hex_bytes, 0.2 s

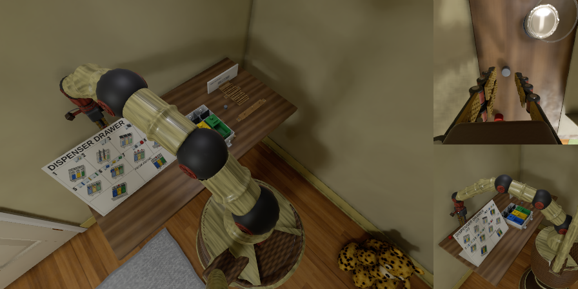R -534 798 527, -6 100 0, 67 4 -74, 34. Base. Camera 860, 1 87 49, 100 -1 0

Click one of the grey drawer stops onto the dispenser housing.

80A8058EA800800800BE1800800800
